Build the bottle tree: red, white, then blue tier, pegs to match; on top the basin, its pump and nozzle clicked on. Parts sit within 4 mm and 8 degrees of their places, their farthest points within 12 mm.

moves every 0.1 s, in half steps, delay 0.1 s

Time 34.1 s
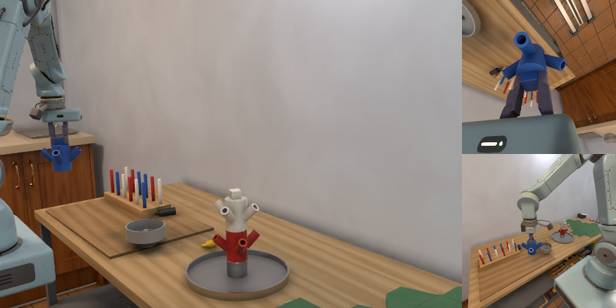C511 R375555594500600500400500490023e382457528

R566464409499494499500e387482431
R573466408499496499500e398492448
R577468410500496500500e420500466
R581470414500494500500e450502479
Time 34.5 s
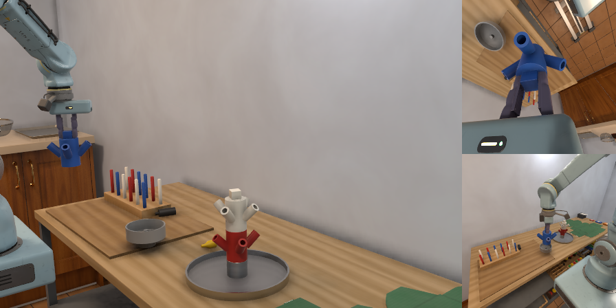C511 R389547574501600500401501486023e358453512

R587474417499494499500e475502488
R592476420499494499500
R596478424
R602482427499496499500
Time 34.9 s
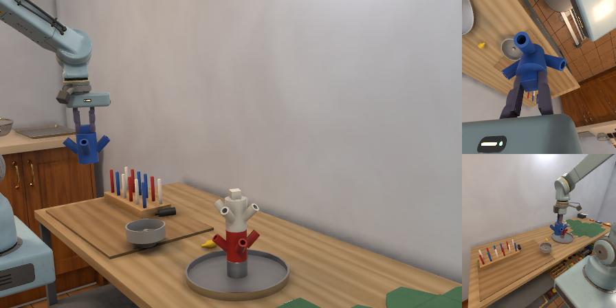C511 R407542555501600500402501482023e351453508

R603484434499494499500
R607486439500494500500
R613490441500496500500
R614494449499496499500
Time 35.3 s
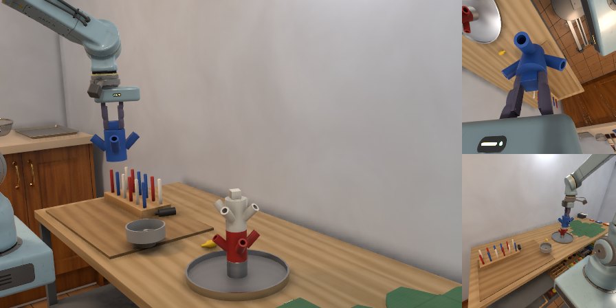C511 R433538538501600500402501478023e366453508

R615494456499496499500
R618498461499496499500
R619502469500496500500
R624504476500496500500
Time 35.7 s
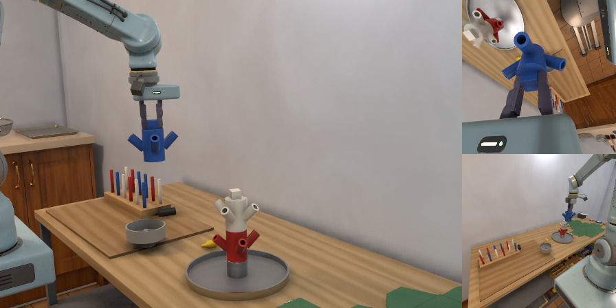C511 R454537530502600499403501476023e381455508

R622508483e606538489
R620516490499498499500e608546491
R616524497499498499500
R597532506
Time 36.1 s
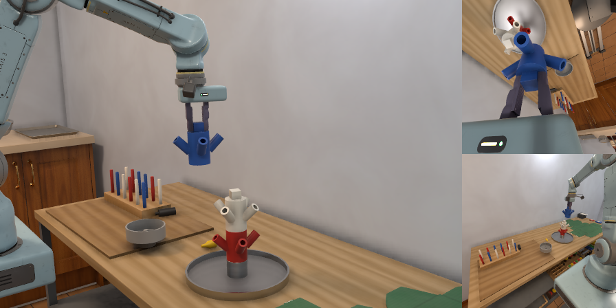C511 R484539525501600499404501473023e411466506

R568540510501498499500
R539542509
R517536506
R503524503
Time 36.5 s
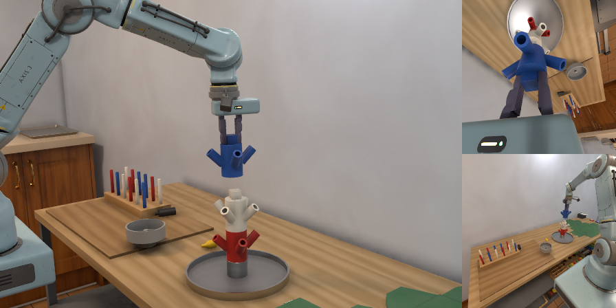C511 R497547526501600499404501472023e420472507

R499512501
hold
hold
hold
